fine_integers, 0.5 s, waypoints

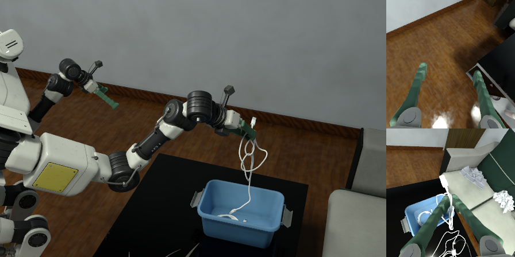R 879 -432 466, 77 2 -64, 38 -82 43, 4. L 651 349 248, 65 7 -76, 2 -100 -7, 124. Camera 144 -1433 1317, 39 73 -56, 89 -46 2
87920,-43169,46604,25224,8007,11990,372,65144,34902,24776,-28761,39,-10602,12400

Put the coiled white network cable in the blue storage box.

93846,-43512,27430,26423,9383,8936,0,65136,34914,24777,-28758,41,-10606,12400
